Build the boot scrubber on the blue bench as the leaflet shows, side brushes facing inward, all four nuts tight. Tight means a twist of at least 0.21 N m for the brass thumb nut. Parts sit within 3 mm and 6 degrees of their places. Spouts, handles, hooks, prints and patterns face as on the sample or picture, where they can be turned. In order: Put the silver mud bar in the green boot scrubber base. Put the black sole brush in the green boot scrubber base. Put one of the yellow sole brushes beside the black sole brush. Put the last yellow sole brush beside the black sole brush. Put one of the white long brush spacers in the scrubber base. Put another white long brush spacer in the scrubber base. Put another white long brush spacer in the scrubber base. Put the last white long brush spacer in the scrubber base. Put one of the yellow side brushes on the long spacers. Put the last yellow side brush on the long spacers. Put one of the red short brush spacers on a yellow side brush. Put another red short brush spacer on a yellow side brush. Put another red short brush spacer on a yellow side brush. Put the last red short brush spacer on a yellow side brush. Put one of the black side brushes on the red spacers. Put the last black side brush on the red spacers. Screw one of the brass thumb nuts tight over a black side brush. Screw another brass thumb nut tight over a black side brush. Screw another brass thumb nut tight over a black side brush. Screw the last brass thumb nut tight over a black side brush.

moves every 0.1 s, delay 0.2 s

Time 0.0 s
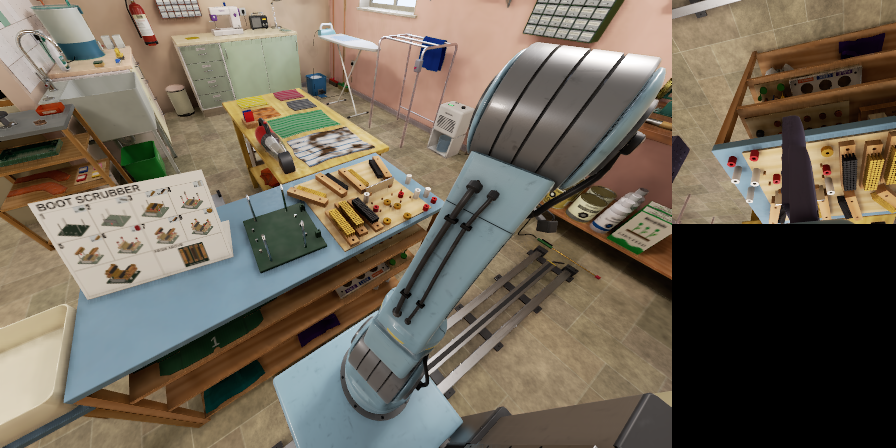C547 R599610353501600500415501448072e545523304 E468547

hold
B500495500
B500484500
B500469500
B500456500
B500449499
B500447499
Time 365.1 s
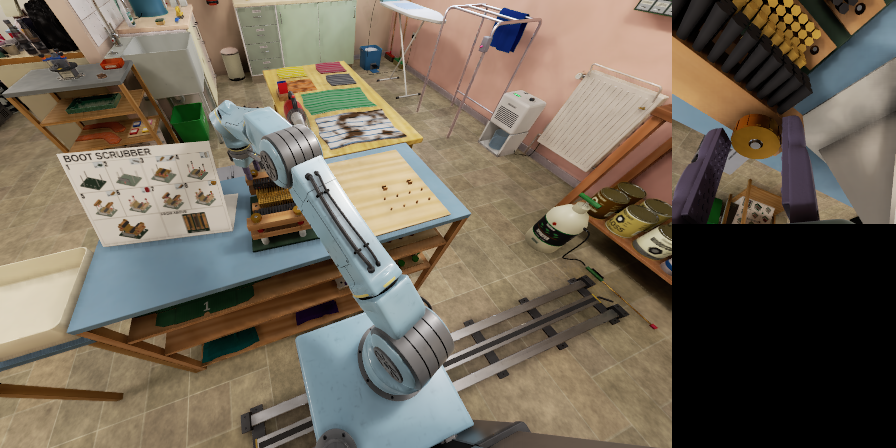C552 R428634409500600502478501403039e479569347 E481552

R508499503500449500500
R507500504500448500500
R506500505500451500500
R503500505500460500500
R501500505500472500500
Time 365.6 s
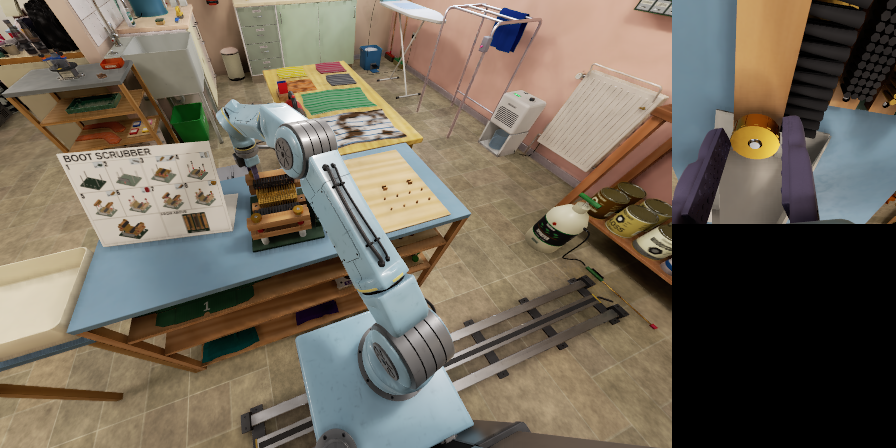C552 R433634410500600501569501427039e486567350 E481552

R499500504500485500500
R498500502500495500461
hold
R499500500
hold
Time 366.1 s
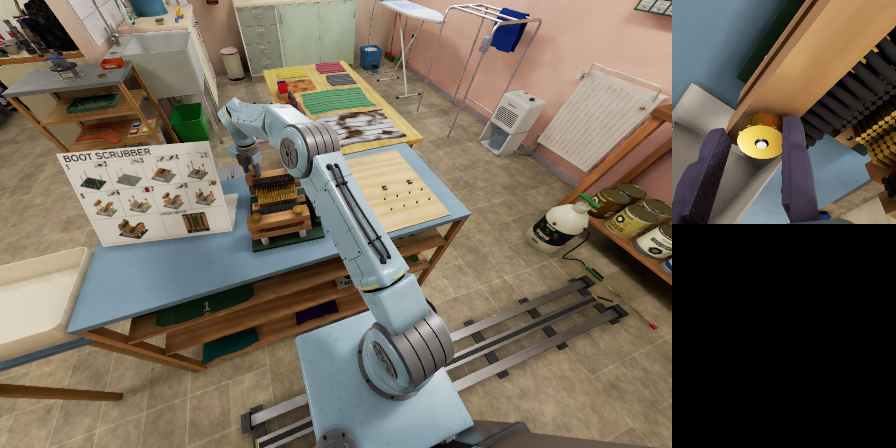C552 R433634412500600501590500457036e487569353 E481552

hold
hold
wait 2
R499500499500513500500
R498500498500526500500
R497500497500537500500
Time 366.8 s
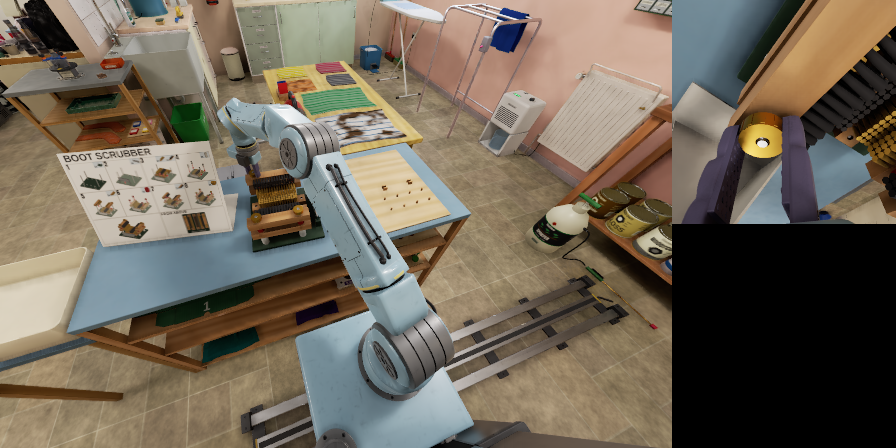C552 R433634412500600501590500456027e487569353 E481552

R496501497500547500500
R495501498500550500500
R494500499500553500500
R494500500500552500500
R494500501500553500500
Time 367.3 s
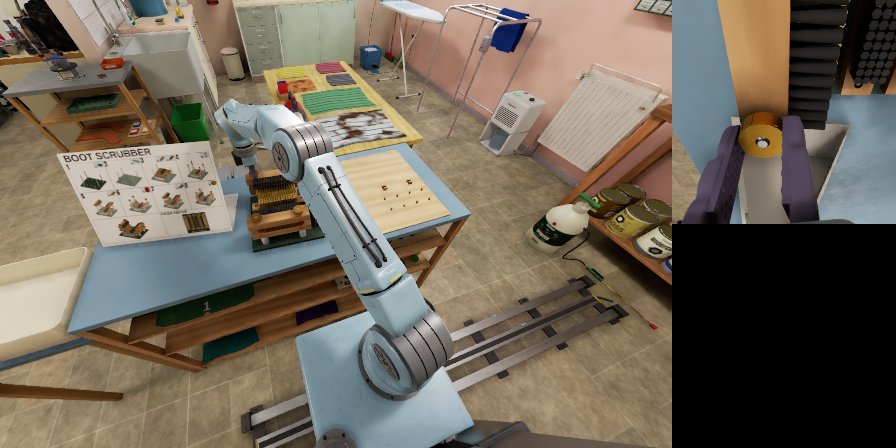C552 R431634411500600501537501407027e484568350 E481552

R494500502500553500500
R494501504500554500500
R495501505500555500500
R496501506500555500500
R497501507500555500500
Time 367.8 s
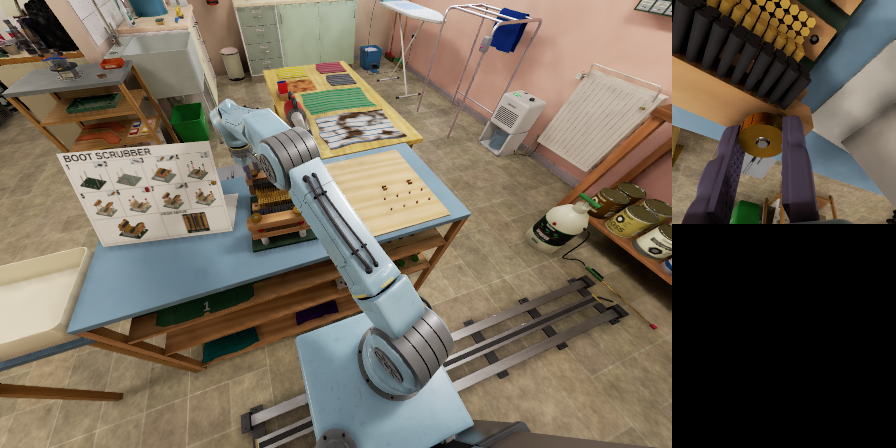C552 R428634411500600501441501419027e478571347 E481552

R499500507500555500500
R500500507500553500500
R501500506500544500500
R501500505500532500500
R501500503500517500500
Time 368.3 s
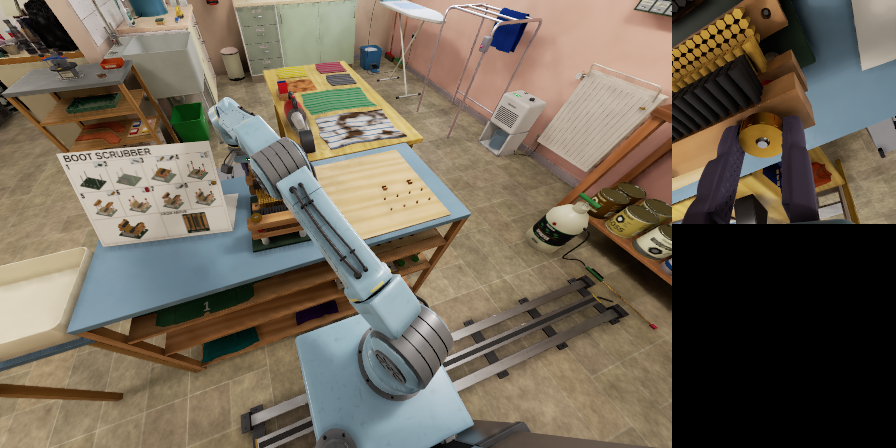C552 R426634414500600502401500511027e473576347 E481552

R500500502500505500500
R500500501
hold
R500500501500499500512
hold
